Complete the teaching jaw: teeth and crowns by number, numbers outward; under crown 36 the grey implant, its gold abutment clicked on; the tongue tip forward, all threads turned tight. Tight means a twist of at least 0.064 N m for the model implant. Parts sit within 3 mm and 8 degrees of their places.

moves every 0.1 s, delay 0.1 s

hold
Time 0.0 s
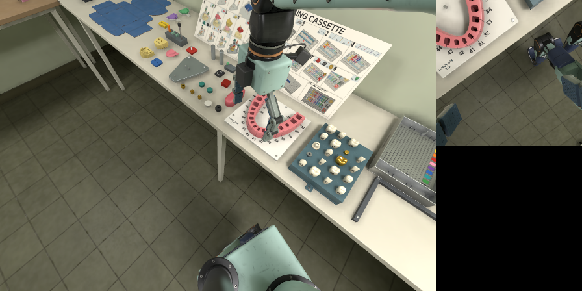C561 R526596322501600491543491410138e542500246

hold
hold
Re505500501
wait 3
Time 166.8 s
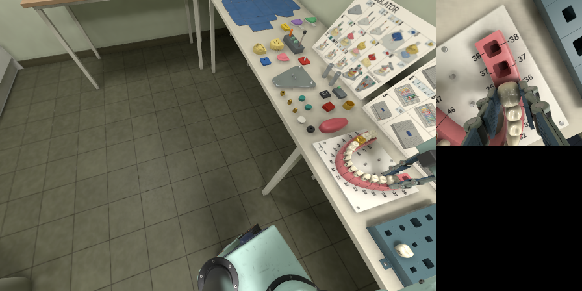C561 R643635294501600499502499400030e584513252

R500502500
hold
R501502500
hold
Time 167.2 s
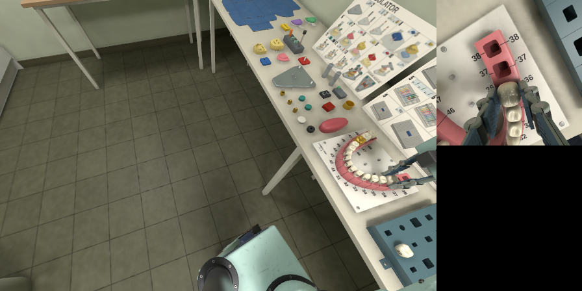C561 R643635294501600499502499400030e584513252

R500503500500500499500
hold
R500502500
hold
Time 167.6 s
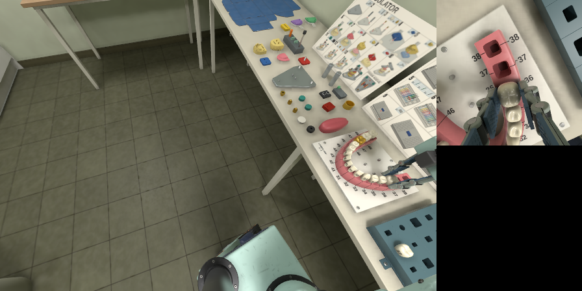C561 R643635294502600499502499400030e584513253

hold
hold
R500500500
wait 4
R500500500500500500510
R500500500500500500509
hold
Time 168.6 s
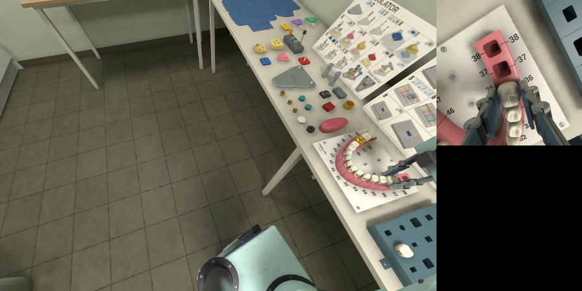C561 R643635294502600499502499400034e584513252

hold
R500499500
R500494500
R500487500
R500479500
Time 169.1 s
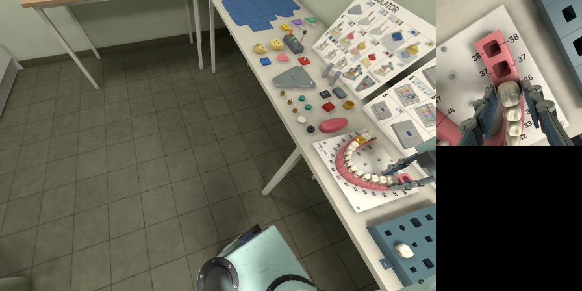C561 R643634294502600499502499400039e583513252

R500474499500501500500
R498478492500506500500
R496486481500514500500
R492493463500528501500
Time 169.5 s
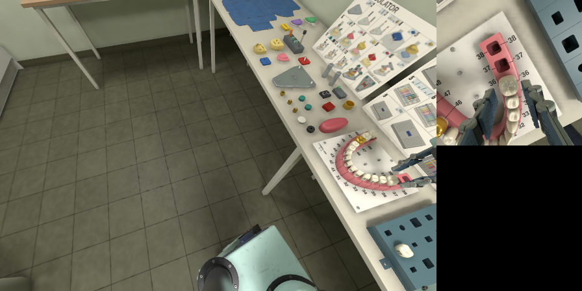C561 R642625292502600500498500400039e580509249

R488496447500540501500
R486499438500547501500
R485502436500549500500
R485506437500549501500
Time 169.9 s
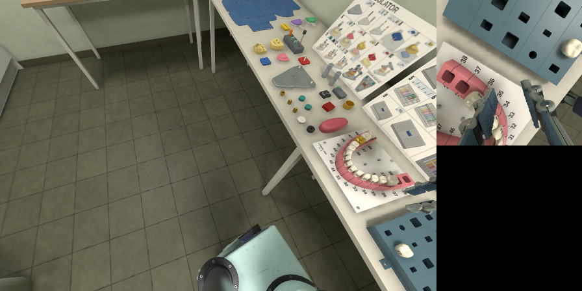C561 R638623272501600500447500415039e572503240

R487509442500545501500
R491513456500533500500
R494515473499520500500
R497510488499509500500
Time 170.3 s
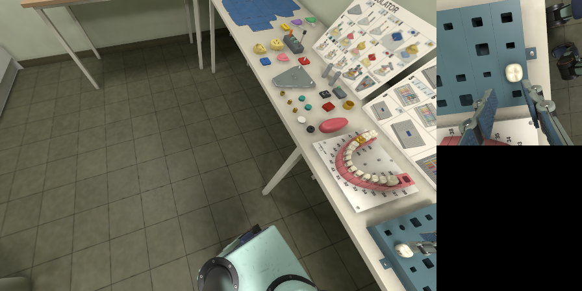C561 R632627248501600501407501464039e567499231

hold
hold
hold
hold
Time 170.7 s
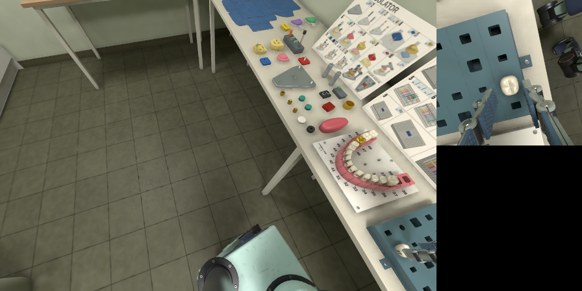C561 R631629245501600500404501472039e567499231

hold
R500510500500500501500
R500520500
R500522500
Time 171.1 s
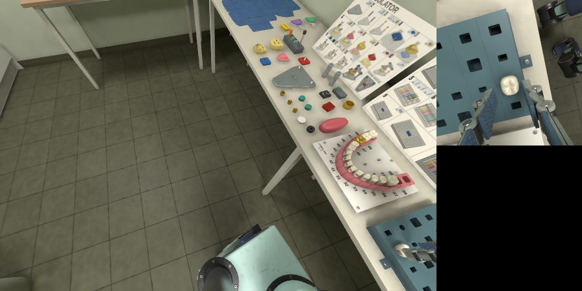C561 R632630245500600500404500471039e569500232

R500516500
R500509500
R500505500500500500485
R500502501
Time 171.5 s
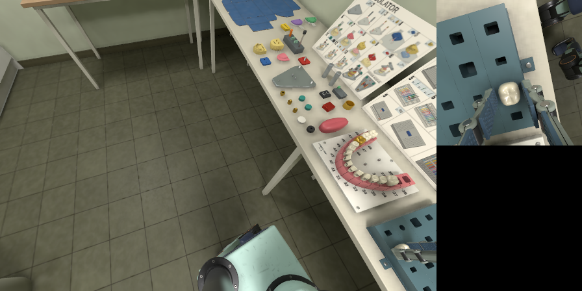C561 R631638245500600500404500471039e573502236

hold
hold
hold
hold
